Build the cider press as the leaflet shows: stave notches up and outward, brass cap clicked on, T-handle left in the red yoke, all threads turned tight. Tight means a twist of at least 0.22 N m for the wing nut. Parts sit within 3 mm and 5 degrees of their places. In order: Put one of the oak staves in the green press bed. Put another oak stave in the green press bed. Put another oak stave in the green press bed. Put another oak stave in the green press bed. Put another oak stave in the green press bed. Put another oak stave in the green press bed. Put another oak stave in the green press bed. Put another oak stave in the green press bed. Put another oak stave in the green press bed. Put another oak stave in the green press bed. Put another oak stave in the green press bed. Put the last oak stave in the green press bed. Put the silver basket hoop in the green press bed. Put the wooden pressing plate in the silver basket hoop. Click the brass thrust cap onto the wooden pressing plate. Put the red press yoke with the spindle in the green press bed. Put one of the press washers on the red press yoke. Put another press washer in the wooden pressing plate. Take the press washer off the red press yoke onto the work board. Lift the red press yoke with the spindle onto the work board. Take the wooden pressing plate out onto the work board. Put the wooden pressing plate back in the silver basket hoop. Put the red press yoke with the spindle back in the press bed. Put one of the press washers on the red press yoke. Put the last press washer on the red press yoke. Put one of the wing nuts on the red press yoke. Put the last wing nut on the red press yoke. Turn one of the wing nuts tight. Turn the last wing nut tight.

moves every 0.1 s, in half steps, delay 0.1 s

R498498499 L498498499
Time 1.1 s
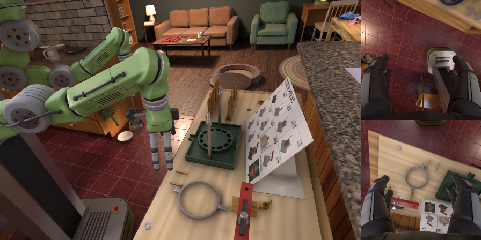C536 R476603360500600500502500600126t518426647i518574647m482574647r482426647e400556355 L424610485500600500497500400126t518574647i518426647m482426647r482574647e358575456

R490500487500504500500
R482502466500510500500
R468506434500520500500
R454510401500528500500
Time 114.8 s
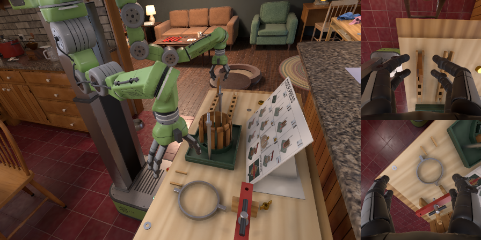C536 R482610354500600500584500554126t518426647i518574647m482574647r482426647e429563408 L546636547499600500594500465046t518531647i518469647m482469647r482531647e472590536

hold
hold
Lm500508500r500491500
Lm500514499r500486499
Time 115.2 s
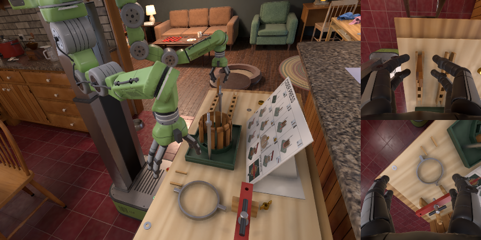C536 R482610354500600500584500554126t518426647i518574647m482574647r482426647e429563408 L546638546500600500594500465046t518531647i518469647m482469647r482531647e471591535

Lm500514499r500486499
Lm500514498r500486498
Lm500514497r500486497
Lm500514497r500486497
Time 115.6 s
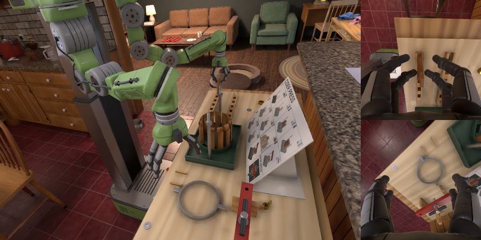C536 R482610354500600500584500554126t518426647i518574647m482574647r482426647e429563408 L546638546500600500594500465046t518531647i518469647m482486646r482514646e471591535

Lm500514497r500486496
Lm500514496r500485495
Lm500514495
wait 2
L500474500
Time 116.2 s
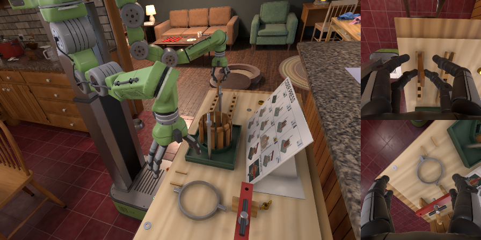C536 R482610354500600500584500554126t518426647i518574647m482574647r482426647e429563408 L546638546500600500594500465046t518531647i518469647m482487647r482512647e471591535

L499448497
L501424483500496500500
L499416462500492500500
L503414429500486500500
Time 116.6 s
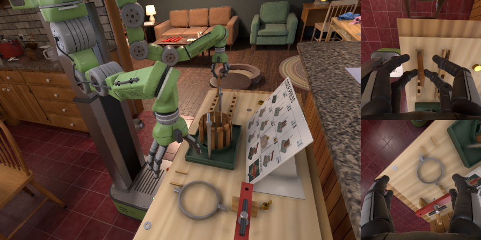C536 R482610354500600500584500554126t518426647i518574647m482574647r482426647e429563408 L546630545500600500594500466046t518531647i518469647m482487647r482512647e472587535

L502420400500480500500
L505430380499474502500
L504438373499472502500
L501444369499474502500
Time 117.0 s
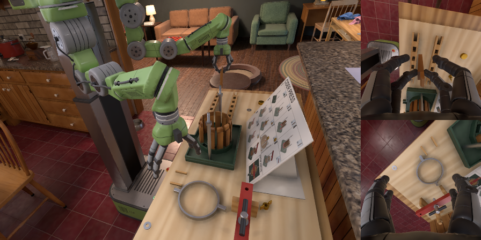C536 R482610354500600500584500554126t518426647i518574647m482574647r482426647e429563408 L547613527501600501598500478046t518531647i518469647m482487647r482512647e473575529

L499448368497474501500
L497454368498472499500
L495458367498470499500
L492462365498470499500
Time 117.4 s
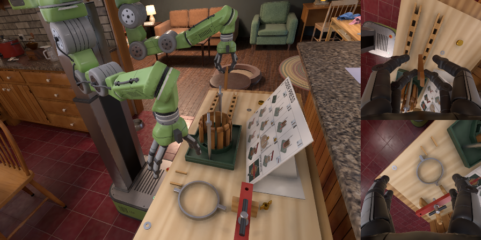C536 R482610354500600500584500554126t518426647i518574647m482574647r482426647e429563408 L547603500500600501600500498046t518531647i518469647m482487647r482512647e476564518

L487466365497472501500
L485470365497472501500
L481472365498472499500e518468434
L470478369498470499500e512480433
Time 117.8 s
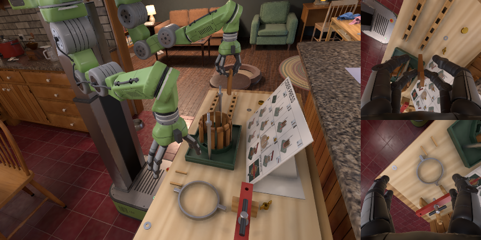C536 R482610354500600500584500554126t518426647i518574647m482574647r482426647e429563408 L545596472500600501598500518046t518531647i518469647m482487647r482512647e479554506

L458482372498470499500e503486434
L437488380498472499500e486492442
L418496389498474499500e472502449
L404504401498474499500e460506456
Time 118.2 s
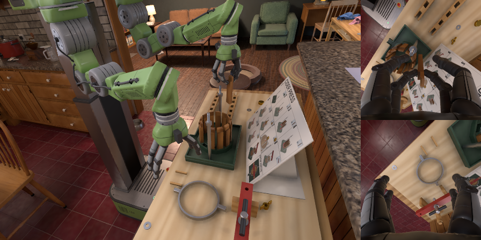C536 R482610354500600500584500554126t518426647i518574647m482574647r482426647e428563408 L537593445500600501593500538046t518531647i518469647m482487647r482512647e479550492

Re503498497 L399508407497474501500e459512458
Re503496497 L396514413497474501500e459516460
L400522419497476501500
L421526437497480501500
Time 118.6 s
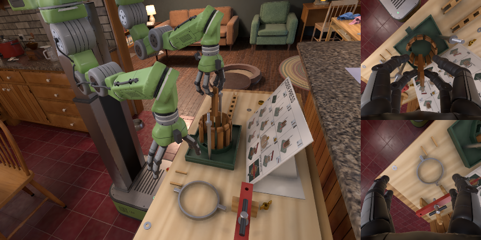C536 R482610354500600500584500554126t518426647i518574647m482574647r482426647e428563408 L516595425500600501584499554046t518531647i518469647m482487647r482512647e470552484

L446526459499484502500
L473516482
hold
L498500504498500499500
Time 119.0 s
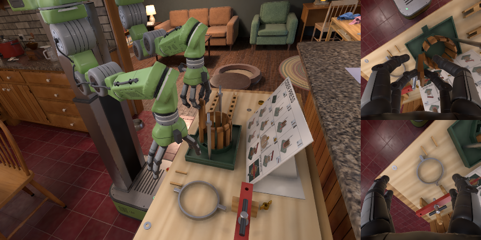C536 R482610354500600500584500554126t518426647i518574647m482574647r482426647e429562408 L504600415500600501577500564046t518531647i518469647m482487647r482512647e465554479

hold
hold
hold
hold
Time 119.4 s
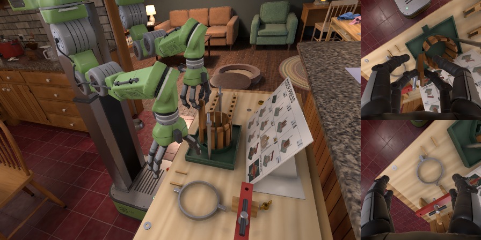C536 R482610354500600500584500554126t518426647i518574647m482574647r482426647e429562408 L504600415500600500577500564046t518531647i518469647m482487647r482512647e464555480

hold
L499498506
hold
hold
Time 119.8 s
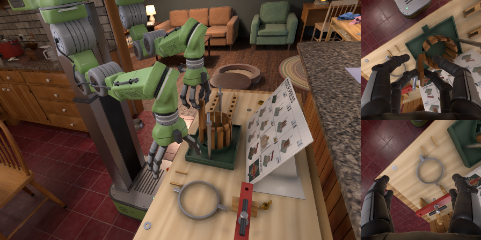C536 R482610354500600500584500554126t518426647i518574647m482574647r482426647e428562408 L504600415500600500577500564046t518531647i518469647m482487647r482512647e464555480

hold
L504522511
L510550517
L511580520
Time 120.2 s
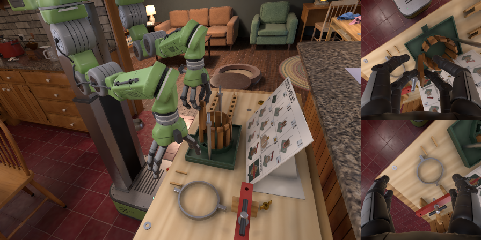C536 R482610354500600500584500554126t518426647i518574647m482574647r482426647e428562408 L505603416500600500577500564046t518531647i518469647m482487647r482512647e465556480

L508596517
L504596511
L501582507
L499560502
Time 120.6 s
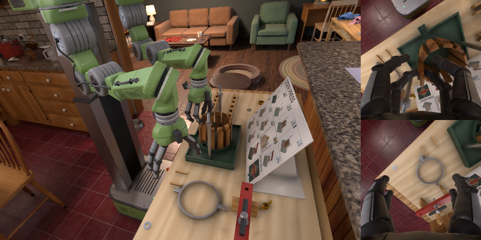C536 R482610354500600500584500554126t518426647i518574647m482574647r482426647e428562408 L506621419500600501577500564046t518531647i518469647m482487647r482512647e465567483

L498548504
L499536502
L498532504
L499518502
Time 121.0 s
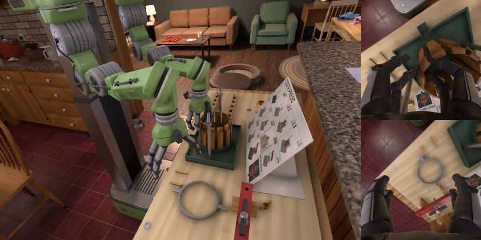C536 R482610354500600500584500554126t518426647i518574647m482574647r482426647e428562408 L506631419500600501577500564046t518531647i518469647m482487647r482512647e464572483

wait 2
L498500504
hold
Rt500495498i500505498m500505498r500495498
Rt500486492i500515493m500515493r500485493
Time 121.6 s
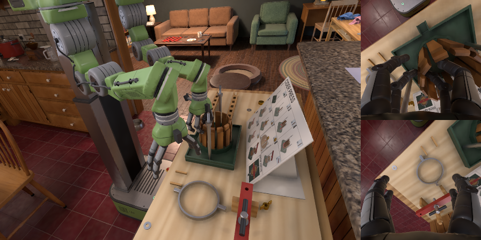C536 R482610354500600500584500554126t518426647i518574647m482574647r482426647e429562408 L506633419500600500577500564046t518531647i518469647m482487647r482512647e464574483

Rt500478485i500523486m500523486r500477486
Rt500479483i500522484m500522484r500478484
Ri500515488m500515488r500485488
hold
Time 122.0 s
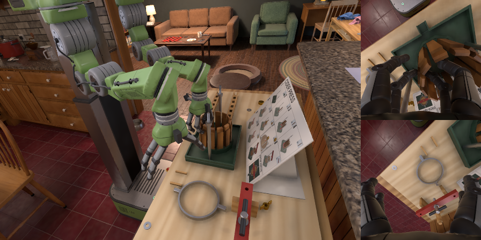C536 R482610354500600500584500554126t518405633i518594635m482594635r482406635e429562408 L506633419500600500577500564046t518531647i518469647m482487647r482512647e464574483

hold
hold
R512520503500504500500t500503503i500497502m500497502r500503502 Lm500511496r500489496
R525546502500508500500t500509508i500490506m500490506r500510506 L498498504m500504499r500496499
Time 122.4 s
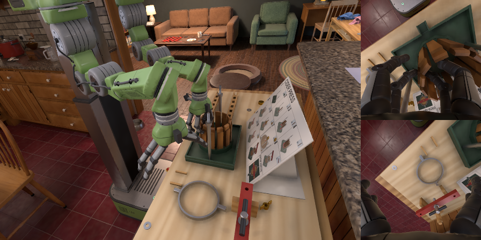C536 R482610354500600500584500554126t518400627i518601629m482601629r482399629e429562408 L506633419500600500577500564046t518531647i518469647m482487647r482512647e464574483

R543582501500512500500t500506505i500497502m500497502r500503502 L499496502t500501500i500499500m500499500r500501500
R556606503498514499500t500508505i500487508m500487508r500513508 L499494502t500502500i500498500m500499500r500501500
R556622503498514499500t500503502i500498501m500498501r500502501 L499478502t500503500i500497500m500498500r500502500
R547622503499512497500t500504503i500497502m500497502r500503502 L498456504t500503500i500497500m500498500r500502500
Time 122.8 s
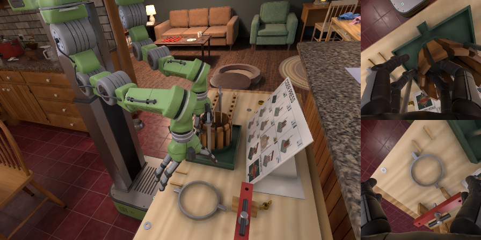C536 R492628354499600501589501546126t518409634i518591636m482591636r482409636e434570405 L506632419500600500577500564048t518532647i518468647m482485648r482514648e464573483

R529602504499508497500i500498501m500498501r500502501 L499436508t500505500i500495500m500494499r500506499
R511572505497504497500t500503502i500489506m500489506r500511506 L499428517500498500500t500502500i500498500m500490499r500511499
R500538504t500515507i500470512m500470512r500530512e498518504 L500436539500494500500t500499500i500501500m500486499r500515499e500482520
Rt500499500i500498501m500498501r500502501e497512501 L504454565500490500500t500497500i500503500
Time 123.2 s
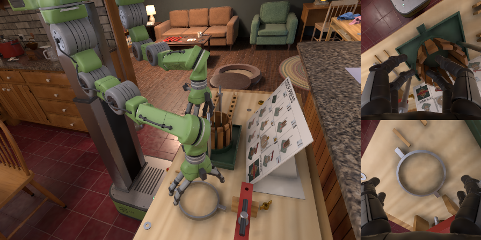C536 R497647354499600501591501542126t518413637i518584640m482584640r482416640e439579404 L507620420500600500577500564056t518536647i518464647m482478647r482522647e464569484

Rt500496499i500509496m500509496r500491496 L510476596502488501500t500496500i500504500m500493500
Ri500515493m500515493r500485493 L516492618501484503500t500496500i500504500
L522504628501482503500
L529510628502484501500
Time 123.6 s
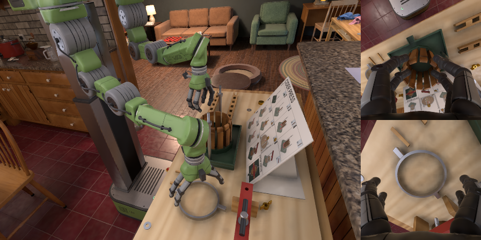C536 R497648354500600500591500542126t518412638i518586639m482586639r482414639e438581404 L509615440500600499570500571047t518532647i518468647m482469647r482531646e461570496

L537516625502486501500
L542520623502486501500
L548522619502486501500
L552522619502488501500
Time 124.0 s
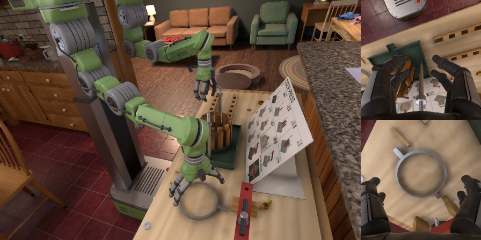C536 R497648354500600500591500542126t518411638i518588638m482588638r482412638e438581404 L517619465500600499562501578046t518531647i518469647m482469647r482531646e458573510

L554522616502488501500
L549522611503488499500
R499498502 L539516589503490499500
L527510562
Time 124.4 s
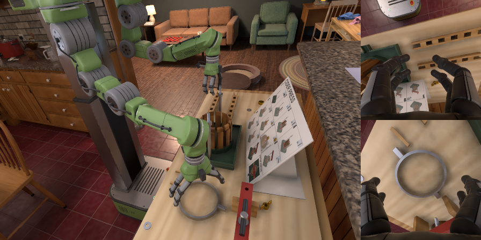C536 R497648354500600500591500542126t518411638i518588638m482588638r482412638e438581404 L528623487500600499556501583045t518531647i518469647m482469647r482531646e459576518

L514504532
L503502512
hold
hold
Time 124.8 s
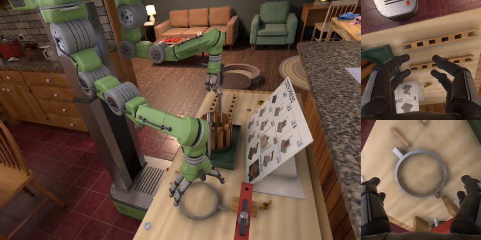C536 R497648354500600500591500542126t518411638i518588638m482588638r482412638e438581404 L531624493500600500555500584045t518531647i518469647m482469647r482531646e461577520

hold
R498518499500502500500
R498540499500506500500
R498556499
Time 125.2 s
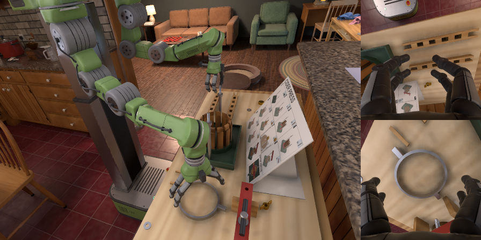C536 R497650354500600500591500541126t518411638i518588638m482588638r482412638e438581404 L531624493500600500555500584045t518531647i518469647m482469647r482531646e461577520

R498556499
R497542501
R497526501
R499510502499500497500
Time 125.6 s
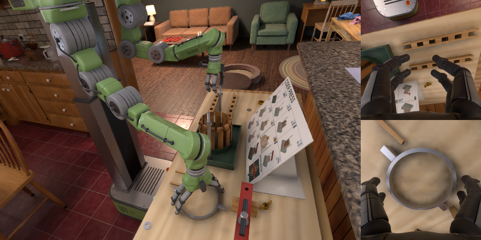C536 R497660353499600500592500539126t518411638i518588638m482588638r482412638e439584403 L531624492500600500555500584045t518531647i518469647m482469647r482531646e461577520

hold
hold
Rt500505503i500498501m500498501r500502501
Rt500511507i500493505m500493505r500507505
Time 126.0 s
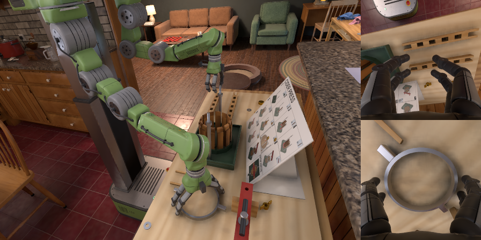C536 R497661353500600500592500539126t518412638i518588638m482588638r482412638e439585403 L531624493500600500555500584045t518531647i518469647m482469647r482531646e461577520

Rt500514508i500490507m500490507r500510507
Rt500511506i500490507m500490507r500510507
Rt500502500i500489505m500489505r500511505
Rt500506501i500487504m500487504r500512504
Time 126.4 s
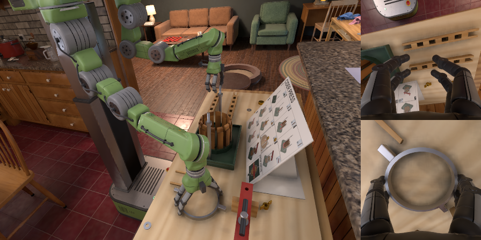C536 R497661353500600500592500539126t518423645i518580643m482580644r482421644e439585403 L531624493500600500555500584045t518531647i518469647m482469647r482531646e461577520

Rt500522505i500464508m500465508r500534507
Rt500538507i500443505m500443505r500558505
Rt500540506i500441504m500442504r500560504
Rm500442504
R499496502
R498476504
R501446507t499534506i500449506m500449506r500551505
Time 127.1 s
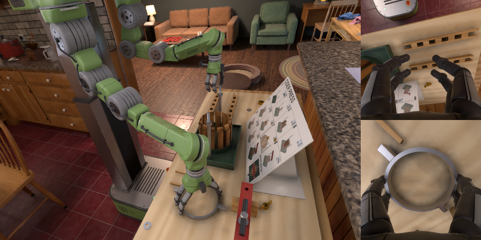C536 R497661353500600500592500539126t519424645i518577644m482576644r482424645e439585403 L531624493500600500555500584045t518531647i518469647m482469647r482531646e461577520

R513410521t499529506i500455507m500456507r500544506
R527388538500498500500t499525506i500462507m500463507r500538507
R551388553500496500500t499522506i500467507m500468507r500533507
R571404562501494503500t499520505i500470507m500471507r500530507
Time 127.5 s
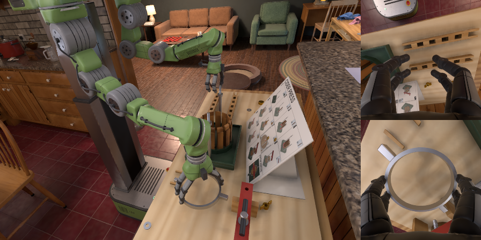C536 R500646357501600500592499540126t519424644i518577644m482577644r482424644e439581406 L531624492500600500555500584045t518531647i518469647m482469647r482531646e461577520

R594422565501492503500t499525506i500464507m500466507r500536507
R607436565500490500500t499534507i500450507m500452507r500550506
R611448566501490498500t499537506i501446506m501447506r501554505
R609452570501490498500t499538506i501445505m501446505r501555504e584434513
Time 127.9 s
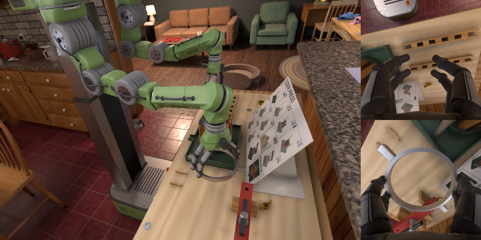C536 R517630369500600500590500545126t519424644i518577644m482577644r482424645e450572408 L531624493500600500555500584045t518531647i518469647m482469647r482531646e461577520

R600454581501492498500t499535506i501448506m501450506r501551505
R584456592499494497500t499530506i501455507m501456507r501545506
R556466606t499526506i501460507m501462507r501539506
R530474620501500498500t499533506i501452507m501454507r501547506 Le505522498
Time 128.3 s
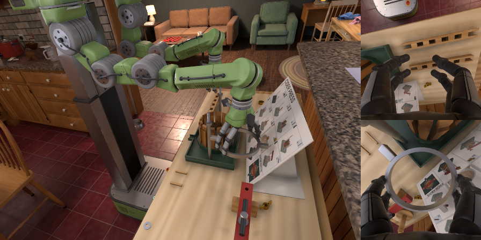C536 R538621385499600500587501550126t519424645i518577644m482577644r482425645e466560412 L531624493500600500555500584045t518531647i518469647m482469647r482531646e460577520

R498482628501502498500t499534506i501450506m501452506r501549505 Le508518497
R474486628t499535506i501449506m501451506r501550505
R447488615500502500500i501449506m501451506r501550505
R430488594i501449506m501451506r501550505
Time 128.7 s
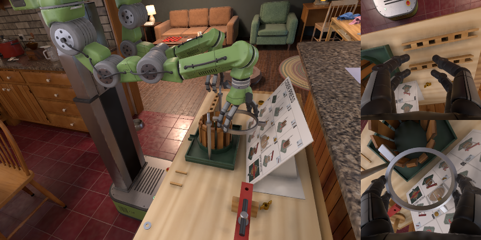C536 R541618410501600499587500549126t519424645i518577644m482577644r482425645e464563425 L531624493500600500555500584045t518531647i518469647m482469647r482531646e461579520

R418496562t499529506i501457507m501458507r501542506
R417506535t498526506i501463508m501464508r501537507e431528518
R437522514501498503500t499530506i501458507m501459507r501542506e450524509
R463532504t499534506i501451507m501453507r501548506e473518501
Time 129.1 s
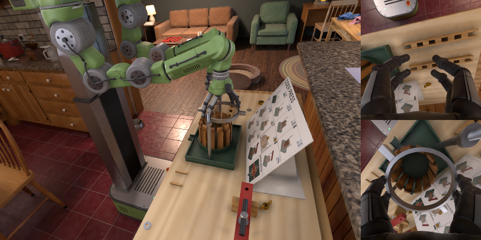C536 R526617425501600499587499549126t519424645i518578644m482577644r482424645e450570432 L531624493500600500555500584045t518531647i518469647m482469647r482531646e461579519

R485528500t499535506i501450506m501451506r501549505
Ri501449506m501451506r501550505
Ri501450506m501451506r501550505
hold
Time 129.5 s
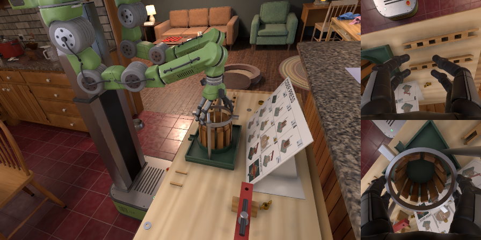C536 R522622425500600499587500549126t519424645i518578644m482577644r482425645e446573433 L531624493500600500555500584045t518531647i518469647m482469647r482531646e461579519

hold
Rt499536506i501450506m501451506r501550505
Ri501450506m501451506r501550505
R498500495502500501500i501450506m501451506r501549505
